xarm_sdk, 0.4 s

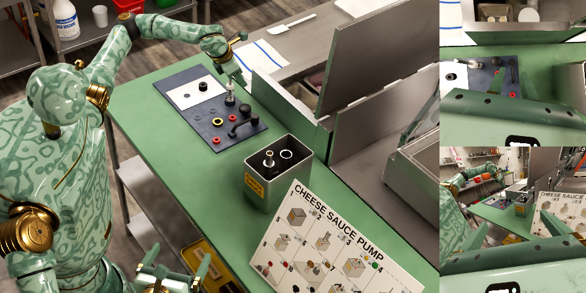R 436 -249 351, 17 97 -19, 98 -16 11, 110. L 471 519 224, 42 20 -88, 45 -89 1, 33. Base. Camera 641 -960 1450, -11 69 -72, 99 15 -1
right.set_servo_cartesian([436.3, -249.1, 350.8, 150.9, -77.4, 109.5])
right.set_gripper_position(850)
left.set_servo_cartesian([471.5, 519.4, 224.1, 179.6, -27.8, 26.7])
left.set_gripper_position(252)
base.move(0.0, 0.0, 0.0)

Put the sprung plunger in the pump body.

right.set_servo_cartesian([436.2, -248.7, 351.0, 150.9, -77.4, 109.5])
left.set_servo_cartesian([420.2, 599.3, 205.7, 180.2, -28.2, 41.2])
base.move(0.0, -0.1, 0.0)
